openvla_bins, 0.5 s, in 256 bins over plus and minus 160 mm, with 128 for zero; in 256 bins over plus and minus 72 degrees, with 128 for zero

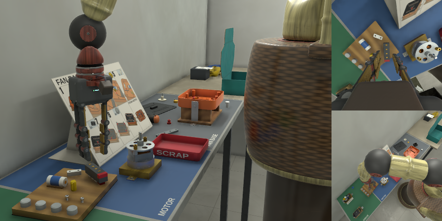R -176 93 826, 0 96 27, 78 -16 60, 37. Base. Camera 414, 0 -96 -27

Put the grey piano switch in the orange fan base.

128 137 131 128 128 128 72 128 128 128
